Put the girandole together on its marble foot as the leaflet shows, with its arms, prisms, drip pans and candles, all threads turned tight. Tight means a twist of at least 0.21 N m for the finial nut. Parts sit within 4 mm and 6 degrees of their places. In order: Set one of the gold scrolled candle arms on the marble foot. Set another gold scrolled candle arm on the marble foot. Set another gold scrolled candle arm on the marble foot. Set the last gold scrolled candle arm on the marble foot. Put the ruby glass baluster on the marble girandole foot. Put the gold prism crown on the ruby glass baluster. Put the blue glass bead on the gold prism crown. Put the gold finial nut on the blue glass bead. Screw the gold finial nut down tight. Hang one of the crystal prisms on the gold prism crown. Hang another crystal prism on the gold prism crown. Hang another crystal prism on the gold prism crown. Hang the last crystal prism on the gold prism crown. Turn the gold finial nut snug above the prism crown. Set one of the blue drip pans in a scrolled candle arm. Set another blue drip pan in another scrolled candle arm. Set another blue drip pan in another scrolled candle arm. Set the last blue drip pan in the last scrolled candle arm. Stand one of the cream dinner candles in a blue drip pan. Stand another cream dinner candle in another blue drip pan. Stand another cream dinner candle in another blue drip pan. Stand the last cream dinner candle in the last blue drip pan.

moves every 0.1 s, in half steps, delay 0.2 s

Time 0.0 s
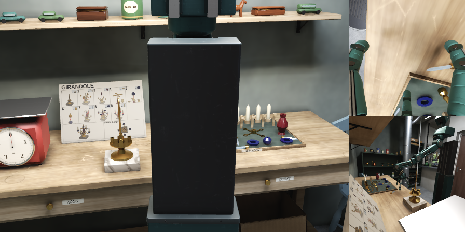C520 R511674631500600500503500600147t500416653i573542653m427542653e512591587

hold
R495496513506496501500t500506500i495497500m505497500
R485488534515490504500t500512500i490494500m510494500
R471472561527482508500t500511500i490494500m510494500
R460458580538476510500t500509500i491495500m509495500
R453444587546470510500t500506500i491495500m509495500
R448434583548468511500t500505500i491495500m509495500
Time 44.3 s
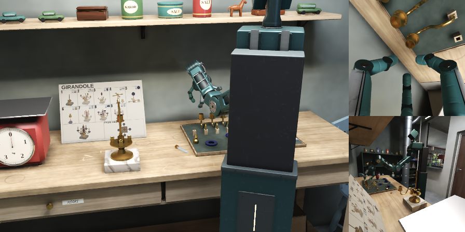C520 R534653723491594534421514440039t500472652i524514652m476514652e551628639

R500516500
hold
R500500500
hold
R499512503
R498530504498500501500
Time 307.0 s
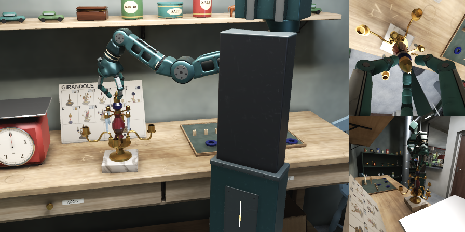C520 R441611623510598519599489505035t500474652i522513652m478513653e510579596

hold
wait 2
R501500497502504499500t500504500i496498500m505497500
R501500494503506501500
R501498494503502501500t500504500i496497500m505497500
R502500499502492499500t500504500i496497500m500500499
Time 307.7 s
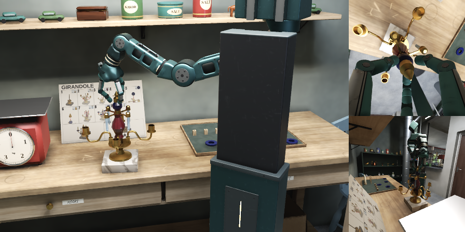C520 R441614623511598519599488504033t500475652i522513653m478512653e511582595

R503500501500454500500t500504500i496498500
R504500499500414500500t500504498i493496496m508495496
R506500501500394500500t500512494i482489489m520488490
R504498499499390498500t500521489i473484481m528484483
R503498501499390498500t500522488i473484481m527485483
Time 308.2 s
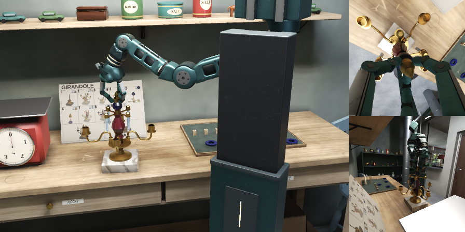C520 R441614622504597523593488534024t500480652i518510653m482510652e512585597

R502498503500392500500t500522488i473484481m526485483
R499496506498398501500t500519489
R497496507500404500500t500518490i472483481m524486485
R496496505500428500500i472483481m523487485
R497496502500466500500
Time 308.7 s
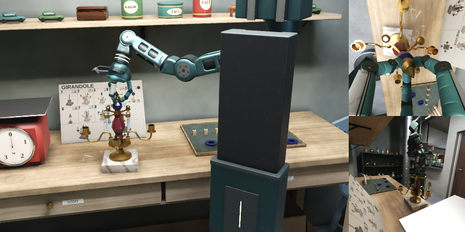C520 R442614622483598514517489598019t500483651i518510652m486508651e512574606

hold
Ri473483481
R500500500500500500500i473483481m523487485
Ri473483481m523488485
Ri473482481m523488485
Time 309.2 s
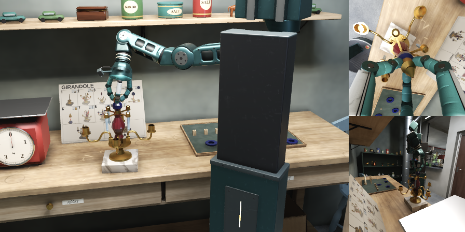C520 R442614622480598509494489599019t500483651i518510652m486508651e511569607

Ri473482481m523488486
Rt501517491i473482481m523488486
Rt500510495i484489491m514493493
Rt500501500i498499500m501499500
Rt500499500i501500500m499500500
Rt500499500i501500500m499501500
Rt500498499i501501499m499501499
Rt500498499i501501499m498501499
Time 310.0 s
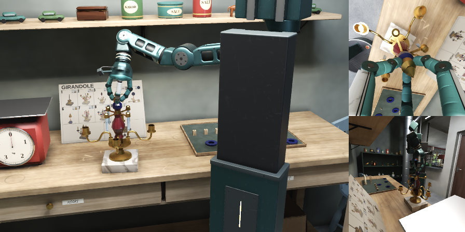C520 R442614622480598509494489599024t500481651i520512653m484509651e511569607

Rt500494500i504502499m495503500
R500500500t500495501i503502500m493504501
Rt500496501
Rt500498501m497502501
R500490500i498499499m500500501
R498468501501500502500t500504499i493496497m506497498
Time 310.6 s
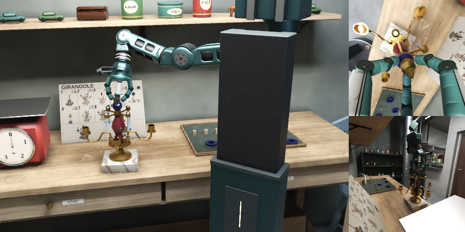C520 R442614622480598509494489599035t500475651i523514652m477513651e511569607

R496448498501506502500t500499500i499500500m500500501
R496438491501520497500t500503499i496498499m504498499
R498446475499530496500t500498501i503502502m498501501
R499474452498530497500
R499510441499524498500
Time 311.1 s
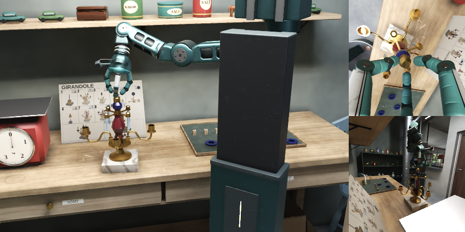C520 R441605622481598511500489599032t500475651i520512651m479512652e510565607

R493542447504518502500
R491562465506514506500
R497574488508512504500
R499568506508508502500
R495552511506504501500
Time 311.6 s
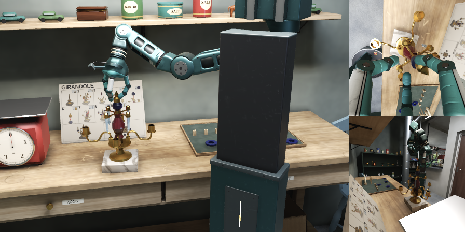C520 R440609610484597516520487597035t500474652i522513653m478513652e510578599

R494532509
R496514505
hold
hold
hold
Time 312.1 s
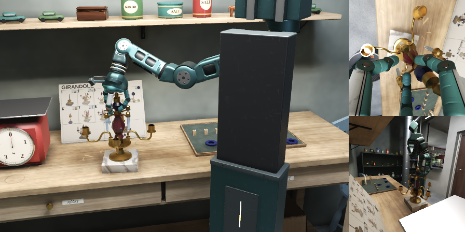C520 R439621611484596521524484596035t500474652i523513653m478513652e512584597

R498514504
R496530508
R494534509
R494526506
R496514505
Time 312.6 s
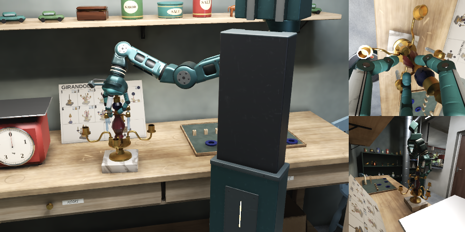C520 R438625612484596521524484596035t500474652i523513653m478513652e512584597

R496504505
R495498503
R497500502
hold
hold
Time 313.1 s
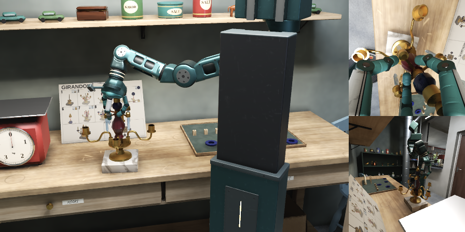C520 R437627614484596521524484596035t500474652i523513653m478513652e512583598

R502500499
R503500498
hold
hold
hold
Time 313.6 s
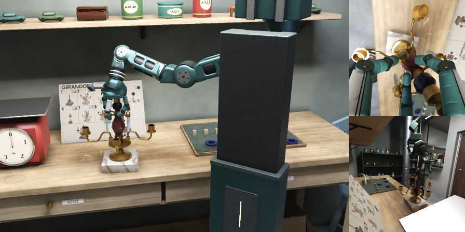C520 R437627613483596521524484596035t500474652i523513653m478513652e512584598

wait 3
R500500500
R498500501497502499500
R497500502
R497500502
R497500502
hold
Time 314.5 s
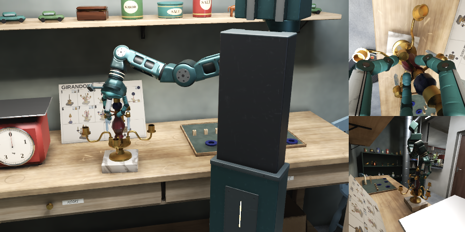C520 R437628614484597520525485596035t500473652i523513653m478513652e512582598

R500498500
R503500498
hold
Rt500501500
hold
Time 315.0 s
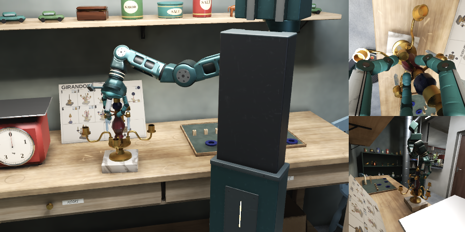C520 R437628613484597520525485596035t500473652i523513653m478513652e512583598

hold
R498500501
R498500504
R496500505
R496500505503498501500
hold
R498500501
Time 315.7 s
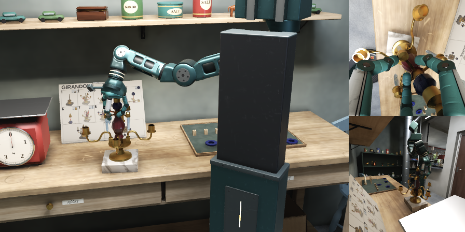C520 R437628614484597520525485596035t500474653i523513653m478513652e512582599

R500500500
R502500499
hold
hold
hold
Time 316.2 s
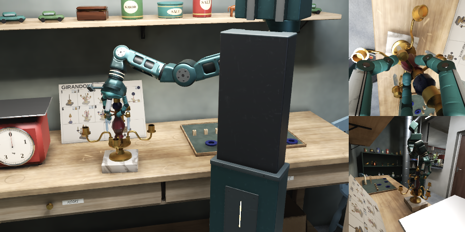C520 R437628614484596521524484596035t500473653i523513653m478513652e512583598

R498500504499502498500
hold
R497500507
Rt500502499
hold
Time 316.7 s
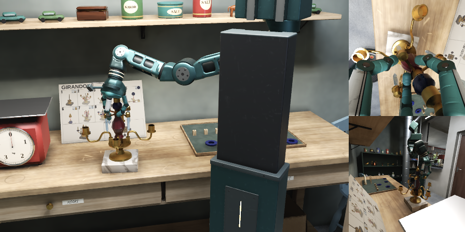C520 R437628614485597520525484596036t500473653i523513653m478513652e512581599

R501500502
R502500499
hold
hold
R501500502
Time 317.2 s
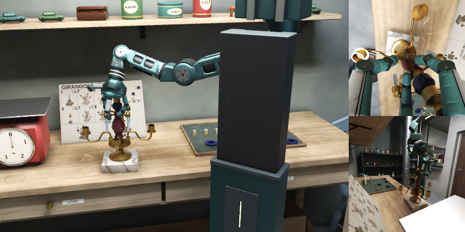C520 R437628614484597520525484596035t500473652i523513653m478513652e512582599

Rt500502500
hold
R498500501
R498500504
R496500505t500502499m499501501
hold
R496500505
hold
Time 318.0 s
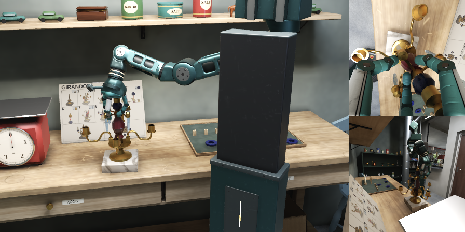C520 R437628614485597520525484596035t500474653i523513653m478513652e512581599

R496502505
hold
Rm499501500
hold
R499500503
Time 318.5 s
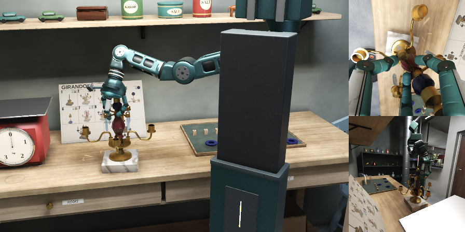C520 R437628614485597520524484596035t500474652i523513653m478513652e511580599

R501500502
hold
hold
R505486497
R509470492498500501500
R509446482494498502500t500501500
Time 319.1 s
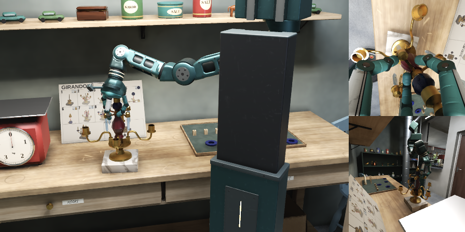C520 R437627614485597520525484596035t500474652i523513653m478513652e512581599

R510426479491494501500t500499501
R513406494489488498500t500498501
R516406516488484496500
R514438549496478498500t500499500
R511484567503474501500
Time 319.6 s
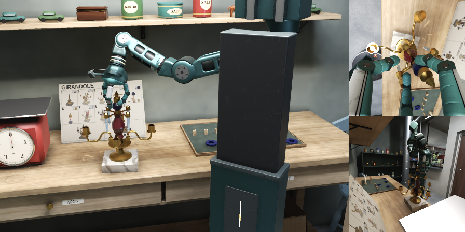C520 R440609611483598513519490598035t500474653i523513653m477513653e510573602

R507524553505474504500
R502546525502478503500
R501550504503486501500
R500540500
R501522497
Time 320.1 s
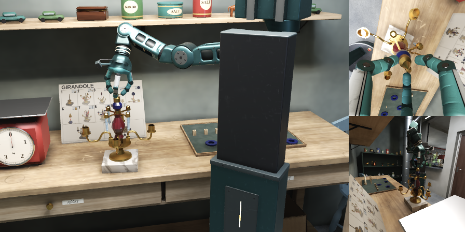C520 R442609622480597510499490599036t500474653i523513653m477513653e511568608

hold
R501500502
hold
Rt500503500i497498500m503499500
Rt500505500i495497500m504497500
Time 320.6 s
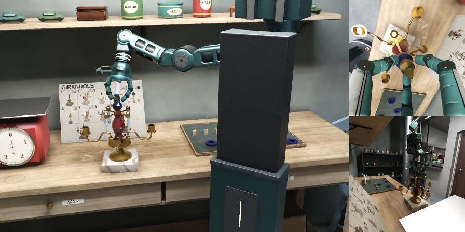C520 R442614622480597510497489599036t500474653i523513653m477513653e512571607

R502498499t500505500m505497500
Rt500505500i495497500m505497500
R501498502500506500500t500502500i499499500m502499500
R500500500500542500500t500510495i487493493m512493494
R499500498500580500500t500519490i477487485m522487486
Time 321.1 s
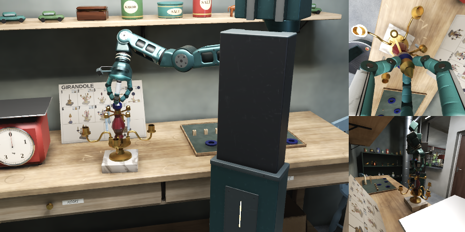C520 R442614622480597511498489599025t500479653i518510653m482511653e512571607

R497500499500606500500t500521489i475486484m522487486
R497498499500616500500i475485484m522487486
R500498500498622501500i475485484m524486485
R500498500498622501500i476486484m524486484
R499498498500622500500
